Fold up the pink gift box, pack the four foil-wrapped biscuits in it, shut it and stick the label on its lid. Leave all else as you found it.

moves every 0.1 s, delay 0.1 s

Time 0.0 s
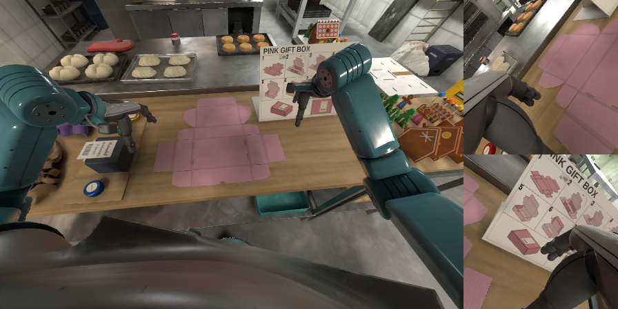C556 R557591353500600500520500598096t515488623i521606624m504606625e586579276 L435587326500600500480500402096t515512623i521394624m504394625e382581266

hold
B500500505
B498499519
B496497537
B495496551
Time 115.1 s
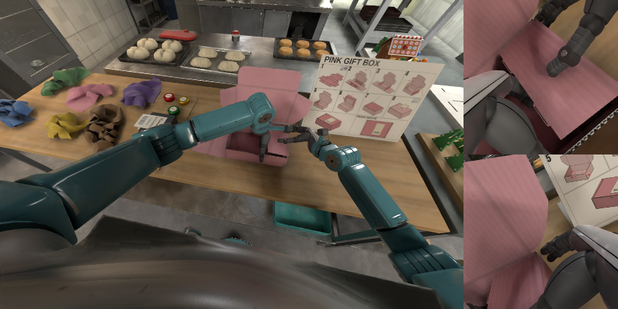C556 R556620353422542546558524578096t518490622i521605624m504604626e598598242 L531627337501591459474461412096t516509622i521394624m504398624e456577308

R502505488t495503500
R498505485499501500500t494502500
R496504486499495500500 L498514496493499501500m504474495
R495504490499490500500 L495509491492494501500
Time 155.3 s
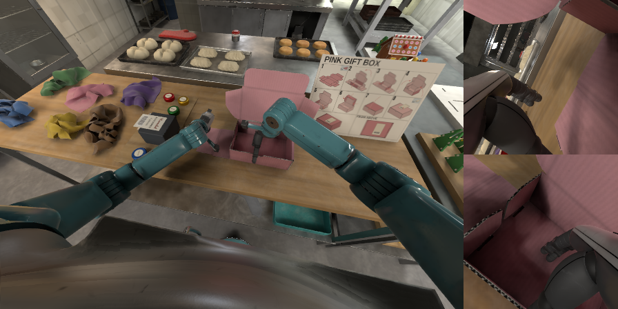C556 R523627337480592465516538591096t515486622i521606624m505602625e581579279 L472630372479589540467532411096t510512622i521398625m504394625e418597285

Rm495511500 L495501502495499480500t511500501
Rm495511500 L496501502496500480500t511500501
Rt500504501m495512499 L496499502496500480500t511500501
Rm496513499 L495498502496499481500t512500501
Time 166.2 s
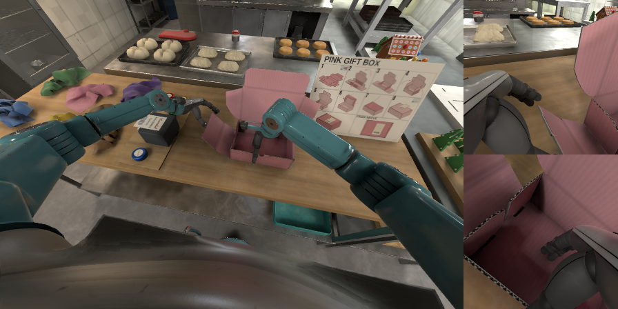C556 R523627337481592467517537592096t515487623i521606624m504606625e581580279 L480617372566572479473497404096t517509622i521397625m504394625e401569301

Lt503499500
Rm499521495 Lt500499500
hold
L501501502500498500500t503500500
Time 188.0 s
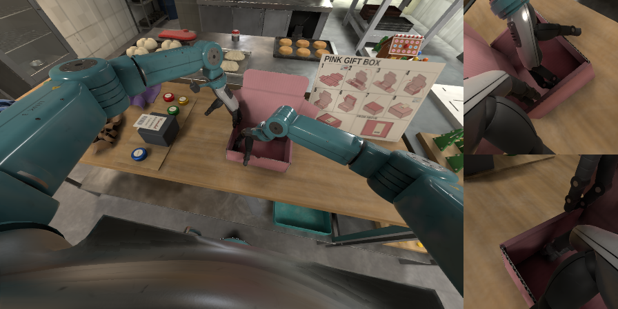C556 R509627335466587465477529593096t515488623i521604625m504604626e586572281 L491608362467594507408466520096t515512623i521394624m504394625e433547320

L500511501
Rm497516496 L500511501
Rm497516496 L499513501
R502508500m497516496 L498515502
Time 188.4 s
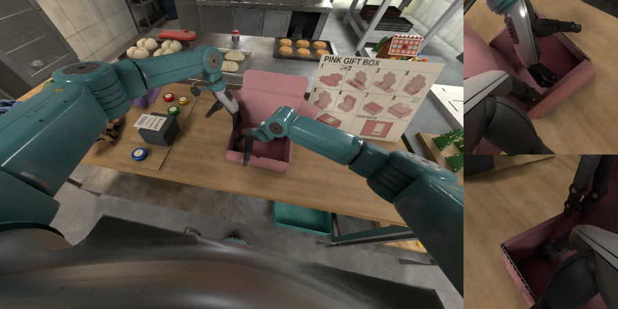C556 R509627335466587464477529593096t515488623i521604625m504606625e586572282 L491610362468594508408467519096t515512623i521394624m504397625e433548320

R504506500 L497516502m499495501
R506504500 L496517501m499493501
R507503501 L495519501m498491501
R506503502m497509498 L495519501m498489501
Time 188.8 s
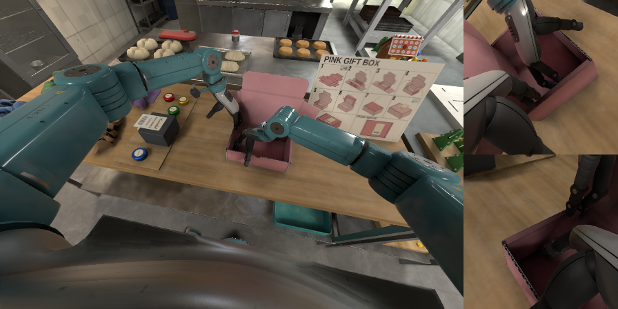C556 R510627334466587464476530593096t515488623i521604625m504614624e587572282 L492611363471595508407470520096t515512623i521394624m505400624e433549320

Rm497504499 L494519501m498488501
Rm497501500 Lm497486501
Rm497498501 Lm497485501
Rm497496501 L495514501m497484500
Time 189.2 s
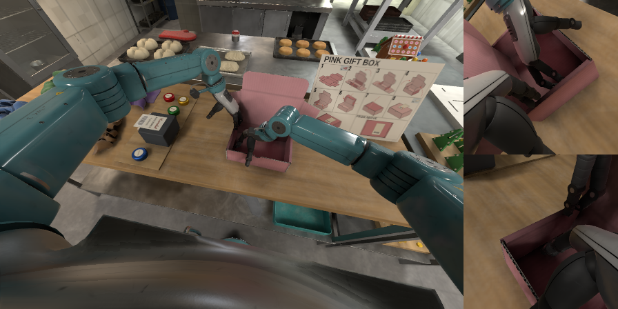C556 R511627334467587463476530592096t515487623i521604625m504617623e588572281 L492611363472596508406471520096t515512623i521394624m505399625e433550320

Rm497494502 L495506501m496484500
Rm497493502 L496504501m496484499
Rm497492502 L499505501m496486498
Rm497491502
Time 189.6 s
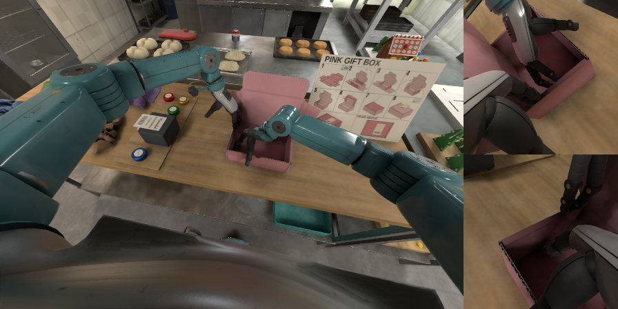C556 R511626334466587463476530592096t515487623i521604625m504614624e588572281 L491610362470595507407469520096t515512623i521394624m504392626e432549319

Rm498491502
Rm499493501
Rm499494501 Lm498493498
Lm502506501
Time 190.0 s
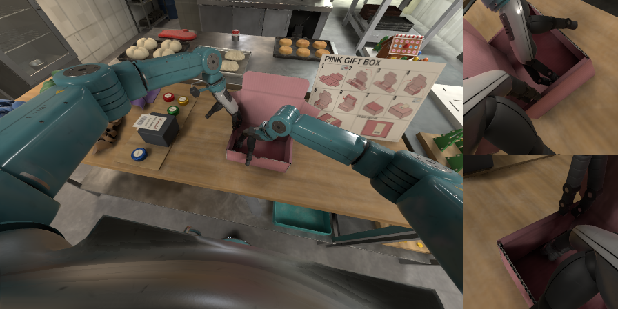C556 R511626334466587463476530592096t515488623i521604625m503606625e588572281 L491611362468595507408467520096t515512623i521395624m501382624e433549319

Lm503510501
Lm502509501
Rm500498500 Li500499500m501508501
Rm500499500 Lm501508501
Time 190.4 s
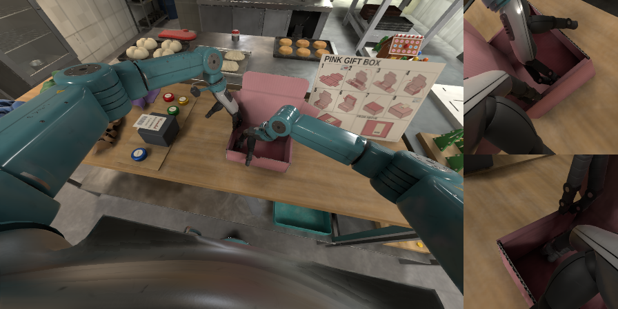C556 R511627334467587463477531592096t515488623i521604625m503604625e588572281 L491611362468594507408467520096t515512623i521395625m503389624e434549319

Lm501508501
Rm500500501 Li500497499m501509501
Lm501509502
Rm500501500
Rm500501500 Li500497499m501508502
Li500497499m500508502
Rm499501500
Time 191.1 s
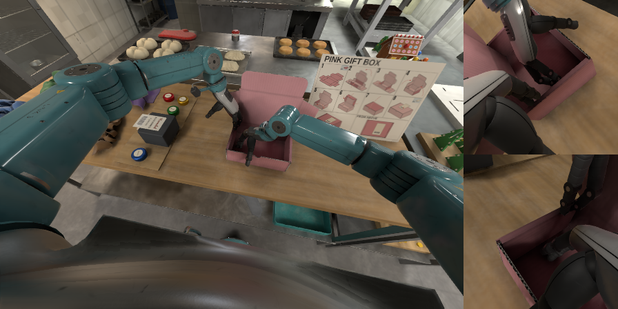C556 R511627334467587463477531592096t515488623i521604625m505605625e588572281 L491611362468594507408467520096t515512623i521393624m505395625e434549319

Li500501500m500505501
hold
Lm500503501
Rm498500500 Lm500502501
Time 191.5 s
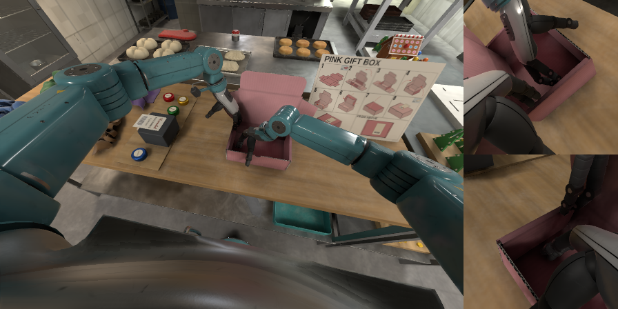C556 R511627334467587463476531592096t515488623i521604625m505606625e588572281 L491611362468594507408467520096t515512623i521394624m505396626e434549319

hold
Lm499501501
Lm499501500
Rm498501501
Lm499500500
hold
Rm498501500
Lm500499501
hold
Lm500499500
Lm500499500
hold
Lm500498500
hold
Lm499498500
hold
Lm499498500
Rm498501499
Lm500497500
hold
Rm498501500
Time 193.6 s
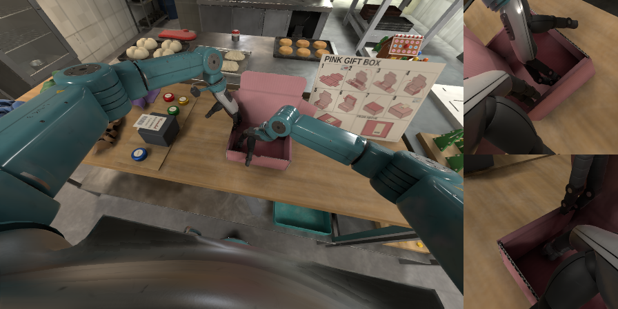C556 R511627334467587463476531592096t515488623i521604625m504606625e588572281 L491611362468594507408467520096t515512623i521394624m504394625e434549319

hold
L499502500
Rm498501501 Li500501501
Lm499501500
Lm500502500
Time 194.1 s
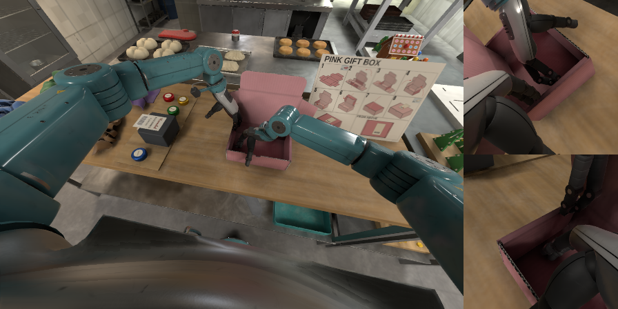C556 R511627334467586463476531592096t515488623i521604625m504606625e588572281 L491611362467594507408466519096t515512623i521393624m504391625e434549319

hold
Lm500503501
Li500502501
Lm500503501
hold
Lm500504500
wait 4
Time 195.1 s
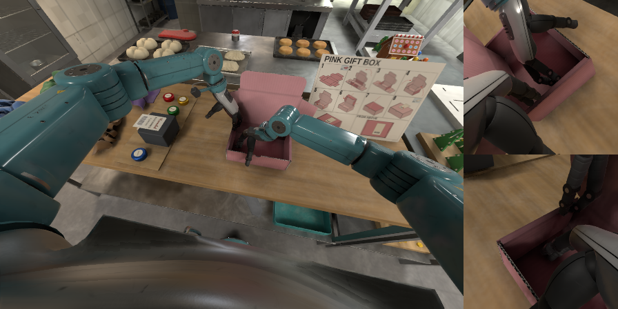C556 R511627334466587463476530592096t515488623i521604625m504606626e588572281 L491611362467594507408467520096t515512623i521395624m504393625e434549319

hold
Rm498501499
Lm501503501
hold
Rm498501500
hold
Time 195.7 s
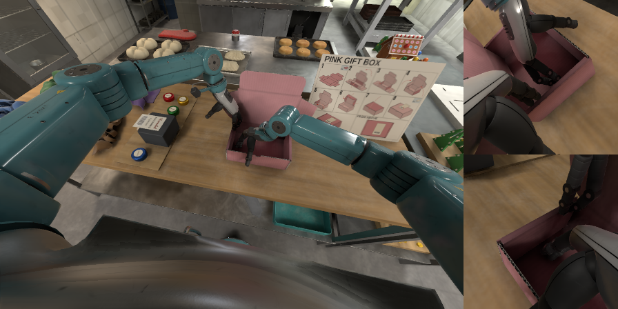C556 R511627334466587463476531592096t515488623i521604625m504607625e588572281 L491611362467594507408466519096t515512623i521395625m504394625e434549319

Rm498501501 Li501500500
hold
Li500499500
Lm500502501
Rm498501500
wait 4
Lm500503500
hold
Li500501500
hold
R502501499t500509502i500497501m499497500 L499500501t500497501i500504502m500502501
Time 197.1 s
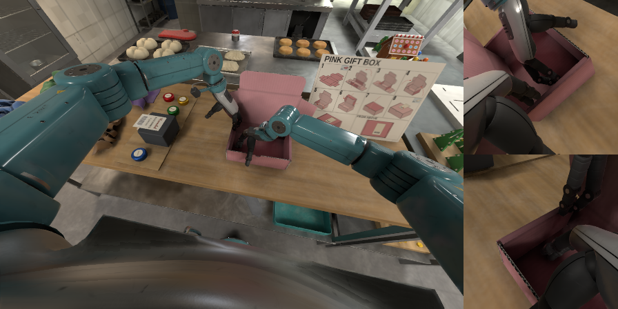C556 R511627334466587463476530592096t515488623i521604625m504607625e588572281 L491611362467594507408466519096t515512623i521394624m504393625e434549319

R504495498t500515502i500491501m500491500 L499495501t500492501m500501500
R507485497t500517501i500489500m500488500 L499488500t500498501i500507502m500502500
R510473497t500512500i500490499m501488500 L501482500t500494501i500510501m500505500
R512468496500502499500t500511500i500491499m500488500e516482500 L499480499t500494502i500510501m500506500
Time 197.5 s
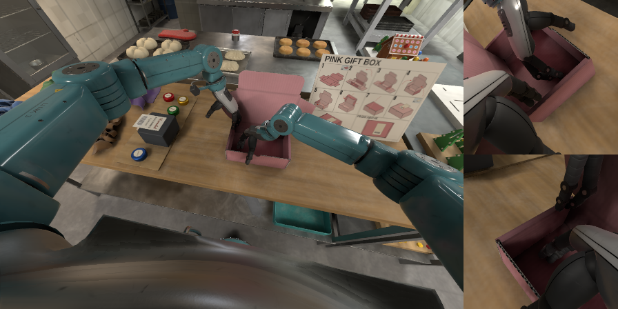C556 R512624333467586462477531592080t515501625i521595626m504598625e589570280 L490609362467594507408466520095t515507624i521398625m504395625e433548319

R509472496503507497500i500488500m500488500 L494482496t500497500i500500499m500502500
R505480496505513494500t500508500i500487500m500488500 L488486493t500498499i500498499m500505500
R503485496505516492500i500494500m500489500 L484490492499499499500t500499500i500501500m500502500
R503486497505516492500i500495500m500495500 L482492492499498498500t500490501i500509501m500506500e475494495
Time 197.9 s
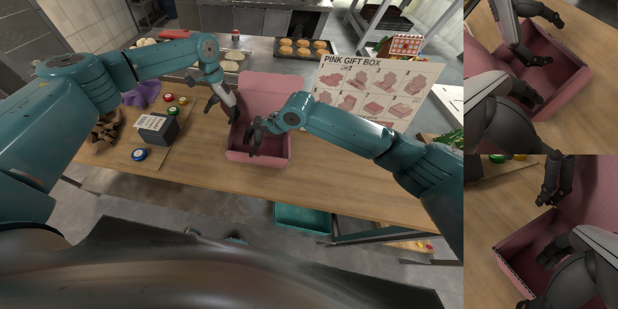C556 R516613332467589469488528595055t515512625i521581625m504583625e595565280 L488602360466594507408466519086t515502625i521404625m504400625e429544319

R507485496506516492500t500503500m500497500 L481494492500497497500t499500500i500501500m500501500
R513484494507514491500i500497500 L481495492500497496500t500494500i500502500m500502500
R527485492507510491500t501511498i500493499m500495499 L481497492499497495500t500505499i500495499
R540487490506505493500t500502500i500498500m500499500 L480499492499497495500
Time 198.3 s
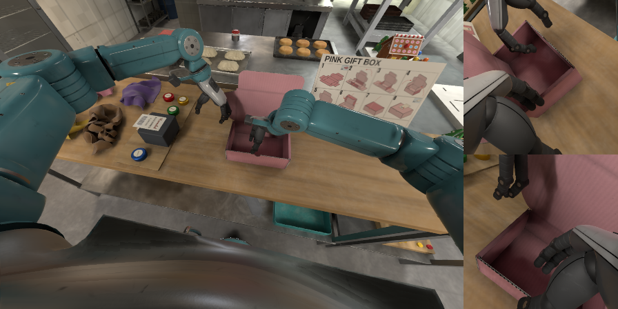C556 R520606330473595484513520597045t515516624i521576625m504577625e596561281 L480599357470595506406470516078t515498625i521408626m504404625e418543316

R548490489505499494500t500498500i500502500e538488476 L480499492499496495500i500496500
R551493489504495495500e541486470 L480499492500496495500
R552494489504493496500 L479499492500496495500
R552494489503493496500t500499500 L479499492499496495500
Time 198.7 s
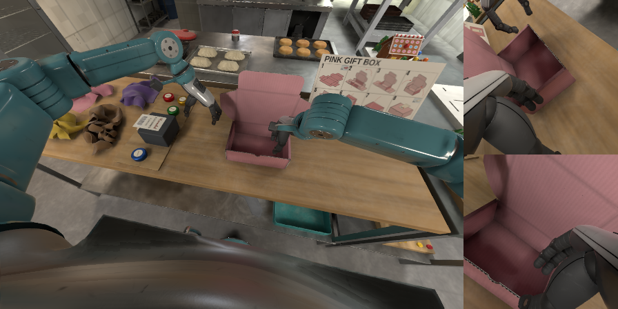C556 R539602326482598493516510598043t515518624i521576625m504576625e610556272 L472598354477597504403477511083t515502625i521404626m504404625e406544311

R552493489503493496500 L480499493499496495500
R552493489504493496500 L480499493499497495500
R552494489504494496500 L480500492499497495500
R552494489504494496500 L479500492500496495500
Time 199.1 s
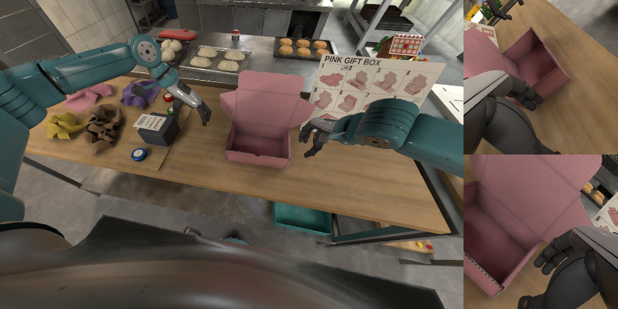C556 R561599321488599497506503600044t515517624i521576625m504576625e625552253 L463598350485599502401485506083t515502625i521404626m504404625e396545305

R552494489504494497500 L480499493500496495500
R552494489504493497500 L480499493499496495500
R552494489504493496500 L480499492499496495500
R552493489504494496500 L479500492499496495500
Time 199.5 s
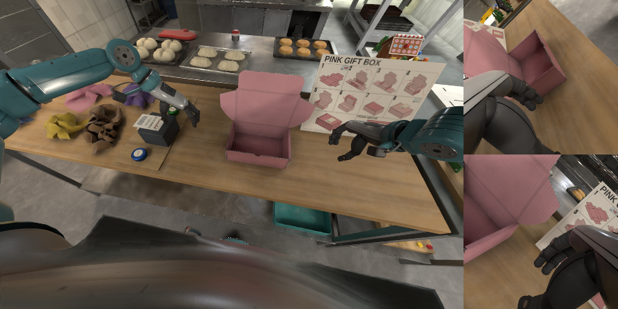C556 R583596316493600503496497600044t515517624i521576625m504576625e632546233 L455598347492600501400492500083t515502625i521404626m504404625e387545298

R552493489504494496500 L479499492500496495500
R548494490504494496500 L481500493500497495500
R529497494 L489500496
R510499498
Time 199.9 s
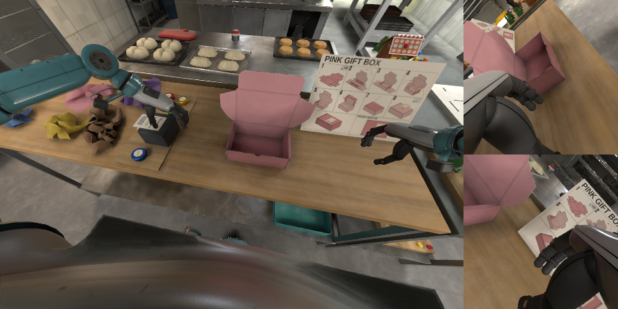C556 R605594312498600508487491599044t515517624i521576625m504576625e634540216 L447597344499600501400499495083t515502625i521404626m504404625e380545289

L500500501
hold
hold
hold
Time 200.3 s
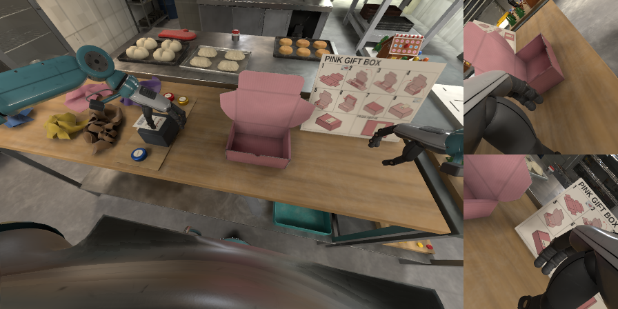C556 R608593311499600509486491599044t515517624i521576625m504576625e634540215 L446597344500600500400500495083t515502625i521404626m504404625e380545289

hold
L500500499
hold
hold
hold
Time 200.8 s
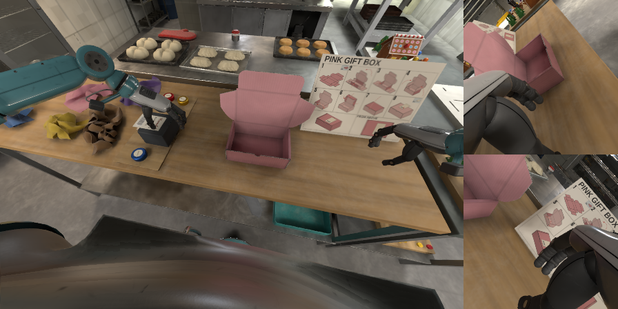C556 R608593311499600509486491599044t515517624i521576625m504576625e634540215 L446597343500600500400500495083t515502625i521404626m504404625e380545288

B500501499
B505509497
B513523493
B520535489
B524541487
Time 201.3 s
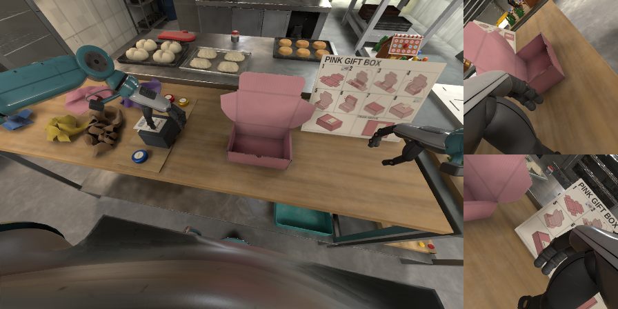C556 R607593312498600509486491599044t515517624i521576625m504576625e633540216 L445597344500600501400500495083t515502625i521404626m504404625e378545289

B523540487
B519533489
B512520493
hold
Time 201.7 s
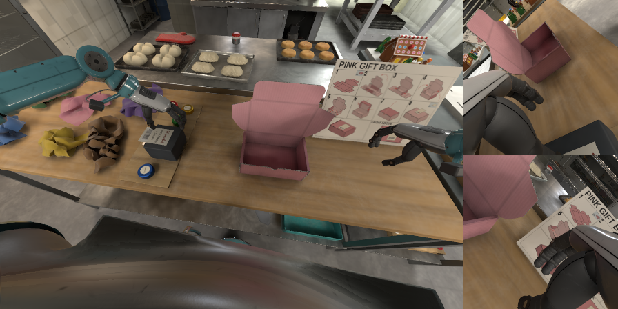C556 R608593311499600509486491599044t515517624i521576625m504576625e634540214 L446597343500600500400500495083t515502625i521404626m504404625e380545288

hold
hold
hold
hold
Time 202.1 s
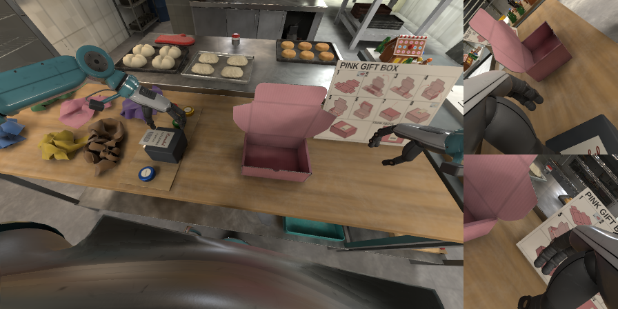C556 R607593312499600509486491599044t515517624i521576625m504576625e633540215 L446597344500600500400500495083t515502625i521404626m504404625e379545289

hold
hold
hold
hold
